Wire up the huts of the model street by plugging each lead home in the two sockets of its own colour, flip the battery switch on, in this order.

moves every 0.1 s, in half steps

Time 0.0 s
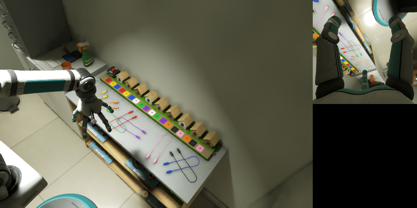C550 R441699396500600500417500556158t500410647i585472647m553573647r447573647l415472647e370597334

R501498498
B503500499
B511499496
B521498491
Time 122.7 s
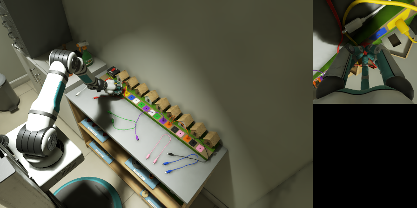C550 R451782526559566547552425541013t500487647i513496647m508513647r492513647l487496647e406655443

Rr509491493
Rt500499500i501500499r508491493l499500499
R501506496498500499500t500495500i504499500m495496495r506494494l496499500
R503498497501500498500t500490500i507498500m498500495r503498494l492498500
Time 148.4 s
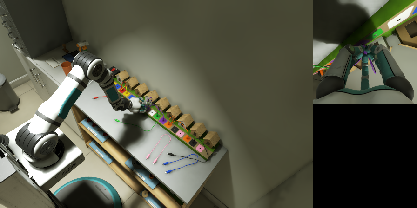C550 R497781485563562545546422543013t500487647i513496647m508513647r492512647l487496647e438646427

hold
Rm493493495
Rm493493495
hold
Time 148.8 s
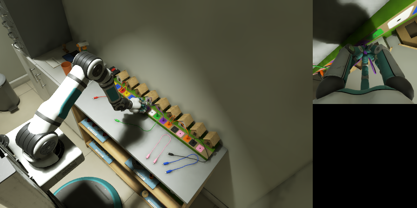C550 R497781485563563545546422543012t500487647i513496647m508512647r492512647l487496647e438646427

R500510494495502505500m492493495r507494496
R498512491494502507500
R498514491494500507500m492492495
R498516491494500507500m492492494r508493495
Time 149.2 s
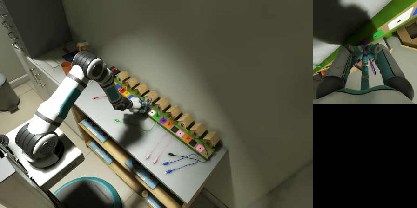C550 R496781485562565544548425545013t500487647i513496647m508513647r492512647l487496647e438645427

R500518494
R500522494m493491494
R502522494m492490494r508492495
R503514497r508492494
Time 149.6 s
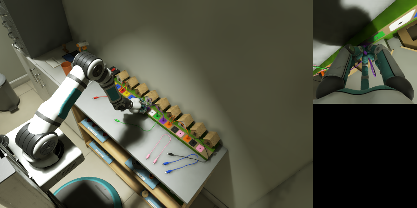C550 R497782485561566544548425545013t500487647i513496647m508513647r491512647l487496647e438646427

Rr508491494
Rm493489494r509491494
hold
hold
R502506494498500499500t500497500i502499500m496492494r508494494l497499500
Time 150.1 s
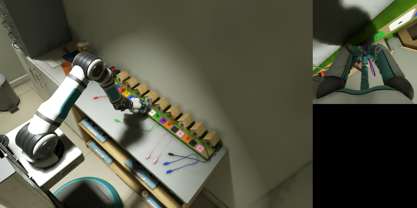C550 R497782485562566544548425545011t500487647i513496647m507512647r491511647l487496647e438646427

R503500495501500498500t500494500i506498500m498496495r505498495l494498500
R503496497503500497500t500492500i507497500m500499495r503501495l492498500
R499496496503500497500m500501496r502504496l494498500
R499494496m501503498r501505498
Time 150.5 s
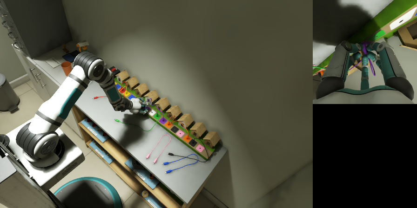C550 R497782485563563545546423544017t500479647i520494647m509511642r492512642l480494647e438646427

R501494496501500498500m501504500r499505500
R501496498i501500500m502505502r498505502
Rm503505504r497505503
R497496495m503504504r497504503
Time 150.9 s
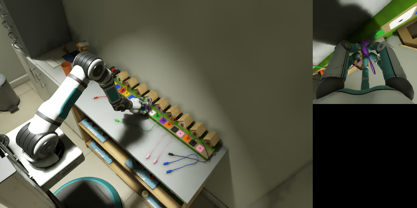C550 R497781485564563545546422544025t500478647i521493647m511516645r490517644l479493647e438646427

R482484481499500502500r497504503
R466468464496500507500r498501502
R453456444495508526500r498499501
R448452431495516542500
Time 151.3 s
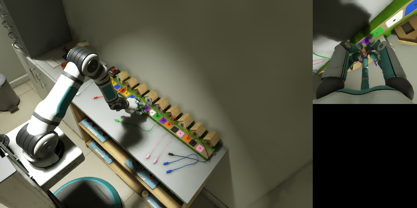C550 R489775476557571541557430543028t500478647i521493647m513518647r487518646l479493647e435637423

R454458430496524555500
R465468437497530559500
R476476442497532557500
R479482445498532553500
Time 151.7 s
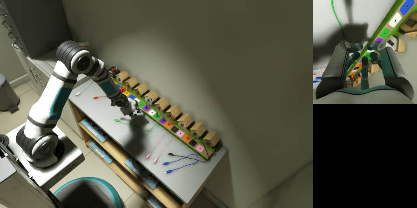C550 R481769463531590530587460529028t500478647i521493647m513518647r487518646l479493647e433622410

R482486444498538553500
R483490440496544555500
R487492439494546563500
R491494446491548574500
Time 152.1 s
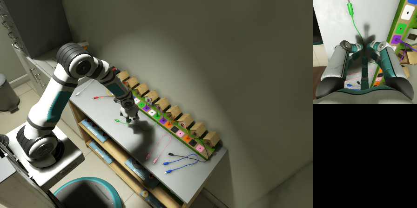C550 R476767451499597523600501500028t500478647i521493647m513518647r487518646l479493647e437619402

R496498451491546580500
R499504456489540582500
R498512462490532572500
R491522471493522552500
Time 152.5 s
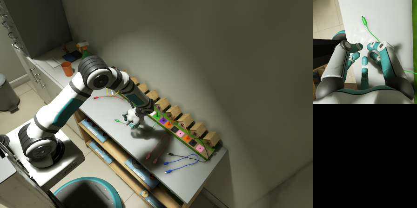C550 R474769443454586522582551472028t500478647i521493647m513518647r487518646l479493647e452629398

R489520480496512530500
R492510490
R499502498499500502500
hold
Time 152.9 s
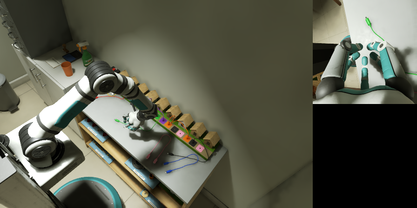C550 R473771442447582522576557469028t500478647i521493647m513518647r487518646l479493647e457634398

hold
R478510521
R446530556500502500500
R429544572499504502500
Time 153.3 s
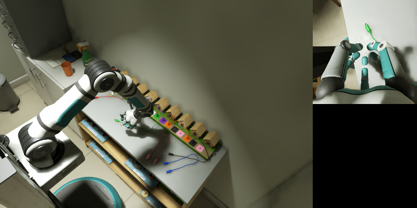C550 R466775449447582522575557468028t500478647i521493647m513518647r487518646l479493647e456636402

R433546565
R449542551500504500500
R464540536
R475536524
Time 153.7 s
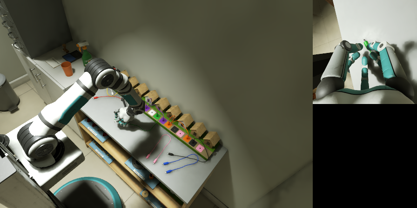C550 R456784460447582523574557466028t500478647i521493647m513518647r487518646l479493647e453642412

R484532514500502500500
R492526508
R495522503
R498512499
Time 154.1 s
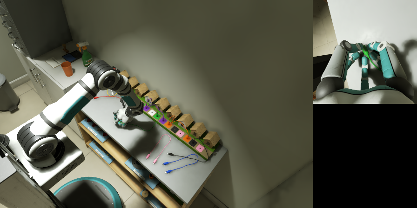C550 R454790462447582523574557465026t500478647i521493647m512516646r487517646l479493647e453647415

R499506498
Rm501502501
Rr500502502
Rm501504502r500503502
R499502498502500501500r500504502
Rm502505502
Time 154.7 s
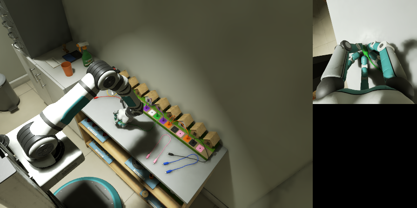C550 R454790462448582524574557466024t500478647i521493647m512515645r488515646l479493647e454648415

Rm502506502r499505502
Rt500501500m502505502r500505502
Rt500504500i496501500m499500502r502500501l504501500
Rt500506500i495501500m498499501r503498501l505502500
Rt500506500i495502500m498498501l505502500
Rt500505500i495502500m497498501r503498501l505502500
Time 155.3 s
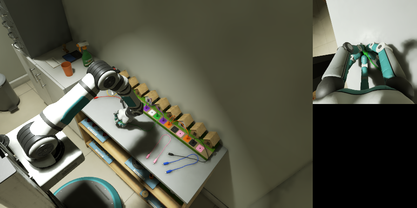C550 R454790462448582524574557466017t500484647i517494647m510513646r490512646l483494647e454648415

Rt500502500i498501500m499500501l502501500
Rt500503498i496501497m498498498r503498498l505501497
Rt500503497i495501496m497498497r503497496l505501496
Rt500501500i499500500m498499500r502500500l501500500
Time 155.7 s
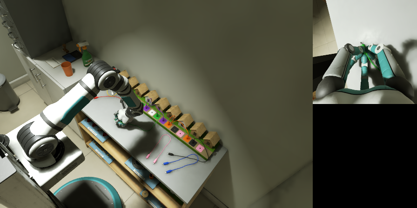C550 R454791462448582524574557466011t500488645i512496645m510511645r491510645l488496645e454648416

Rt500499501i500500501m497499501
Rr502501502l500500502
R499498498i500500501m497500501l500500501
hold
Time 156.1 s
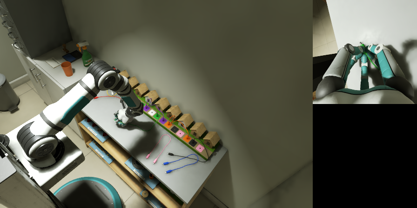C550 R454790462448582524574558466011t500487646i513496646m509510647r491510647l487495647e454648415

R499498498m496500500r503501500
R499490498
R499476498
R500456500503500495500r504500499
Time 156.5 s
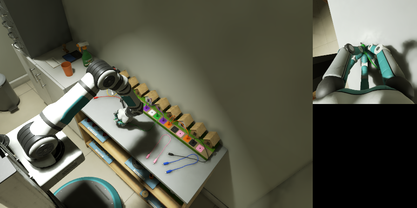C550 R454788462448582524574558466012t500487646i513496647m509511648r491511648l487495647e453646415

R502442501509498488500m496500498
R504436507521494468500r504500498
R511440515530488450500
R518452525526480439500m496499498r505500498
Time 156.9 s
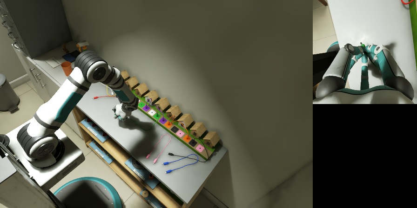C550 R456776464465587534587544476012t500487646i513496647m509511647r491511647l487495647e445631410

R524468533517474434500r505499498
R533480540509464432500m495499498
R538486543502454430500
R542490546493448432500r505499498
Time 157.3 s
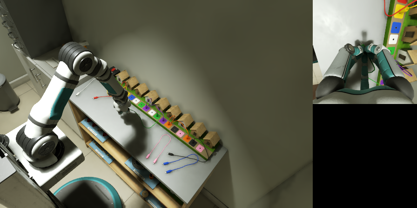C550 R463772472501593537600498504012t500487646i513496647m508511647r491511647l487495647e434623411

R541494548488448437500m495499497
R536496543490458452500r506499498
R524498527495476472500
R515498512497490487500m495499498r506499498
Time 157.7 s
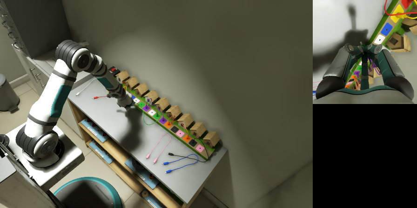C550 R471771481523591534588465533012t500487646i513496647m508511646r491511647l487495647e430626416

R510500509496494491500
R510500509496494491500
R510500509496494493500
R512500509496494493500r506499497
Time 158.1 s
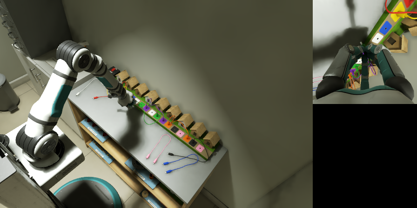C550 R474771483527590534584460538012t500487646i513496647m508511646r491511647l487495647e430627418

R512500509496494493500
R510500511496494493500m494498499
R510500511496494491500r507499498
R510500509498494491500
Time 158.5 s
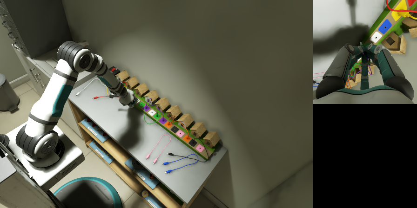C550 R476772486531589533579457543011t500487646i513496647m508511647r492511646l487495647e430629420

R510500509498492491500
R512500509498492491500
R512500509498494491500m494499497
R510500509498494491500
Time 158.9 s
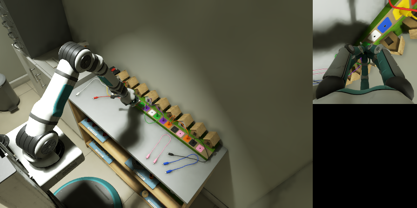C550 R479772489535588533574453548011t500487646i513496647m508511647r492511647l487495647e430631421

R510500509498494491500
R512502509498494491500
R522512518498494491500
R533526531499496489500
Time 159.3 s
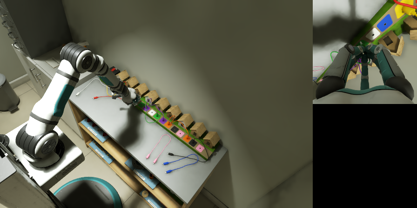C550 R482774492539586533568449552011t500487646i513496647m508511647r492511647l487495647e431634423

R530524528
R513510512
R502498499501500498500m493499497
hold
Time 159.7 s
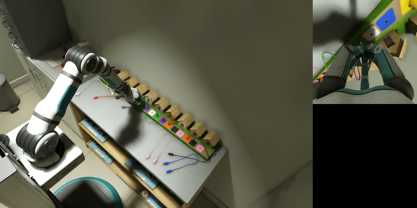C550 R486777496542585533566447553011t500487646i513496647m508511647r492511647l487495647e432638426

hold
R501498498
hold
R505498495r507500498
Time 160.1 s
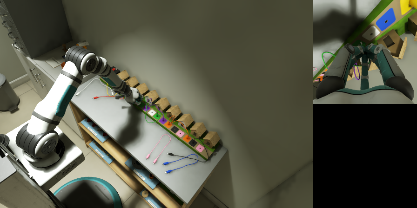C550 R486777496542585533566447553011t500487646i513496647m508511647r492511647l487495647e432639426

R519498492497498497500
R527500491495496495500
R522504493
R514506495
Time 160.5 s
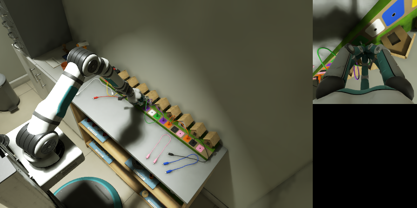C550 R490778495544584532564446555011t500487646i513496647m508511647r492511647l487495647e434640426

R509506498
R507504498501500498500
R503502495504500493500m492498497
R498500493509500488500
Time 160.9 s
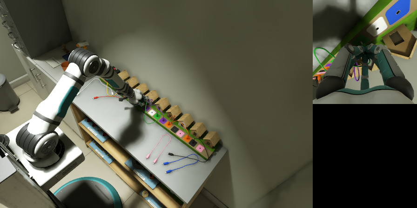C550 R492779494546582533562443554011t500487646i513496647m508511647r492511647l487495647e435641426

R496500493512500487500
R495500495512500487500
R494502492515500481500
R492504490519500476500
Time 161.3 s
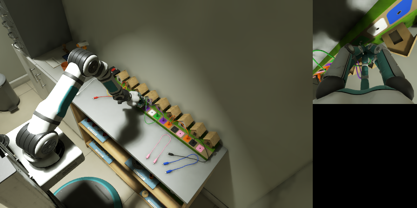C550 R491779494556572541554431548011t500487646i513496647m508511647r492511647l487495647e433642428

R488506491521500476500
R488508491518500478500
R490508491509500488500
R492508492500500500500
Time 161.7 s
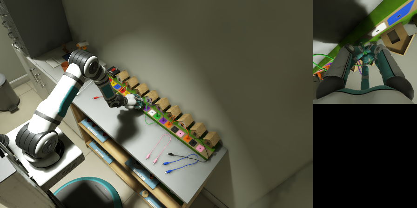C550 R489780493564560548545420540013t500487646i513496647m508512647r492513647l487495647e432647431

R495506495r506497497
R497506495r506495497
Rm492496496r506494496
Rr506493496
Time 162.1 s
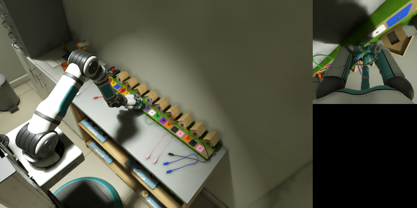C550 R488780493563561547546421541014t500487646i513496647m507512647r493515648l487495647e432646431

Rm493495496r506492495
R500500494500500500500r506491495
R500494492503500497500r505490495
R500492494r506491494
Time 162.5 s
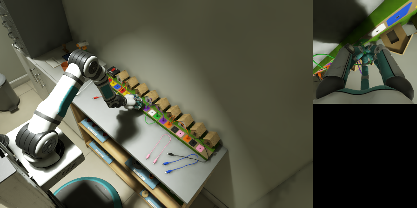C550 R488780492564559549544420540010t500487646i513495647m507509646r492511647l487495647e432646431

R501490496r506492495
R500490500491502510500r506494495
R498488506484502521500
R498486508481500526500m495500498r506497497
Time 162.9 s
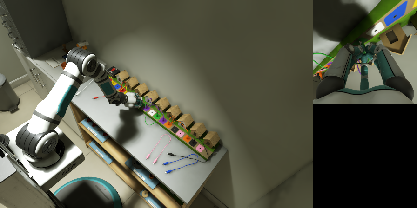C550 R488778493559569543552427545007t500486646i513495647m506508645r492508645l487495647e431643429

R498488508479500525500
R497492505482500522500m496501499r506498498
R496492507487500517500
R499494504488500513500m496501499r506499497
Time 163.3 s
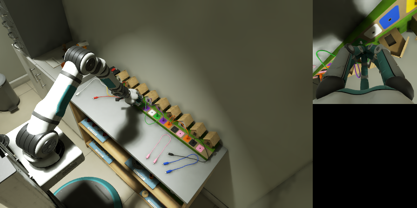C550 R487777495548581534562442553008t500486646i513495647m507509646r492508646l487495647e431639427

R499492504491500512500m496501499r506500497
R498494501496500509500r506500498
Rm497502499r506500498
Rm497501500
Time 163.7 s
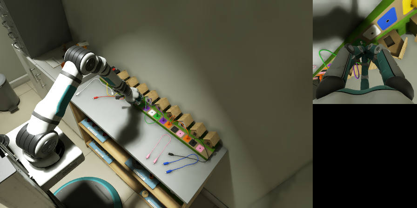C550 R486777495543585531564447555009t500486646i513495647m507511646r493509646l487495647e432638426

Rm497501500r505500498
hold
hold
R501498496r504500498
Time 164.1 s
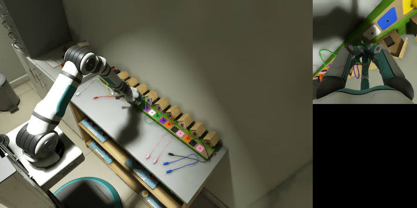C550 R486777495543585531564447555010t500486646i513495647m507511647r493511646l487495647e432638426

R501496496
Rr504499499
Rr504499499
hold
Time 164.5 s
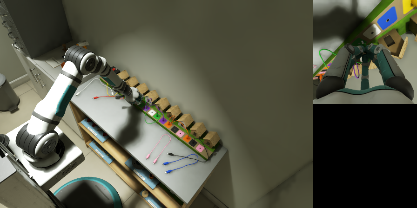C550 R486776495543585531564447555011t500486646i513495647m507511647r493511646l487495647e432638426

Rm497500499
hold
Rr503499499
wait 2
Rm498500499
hold
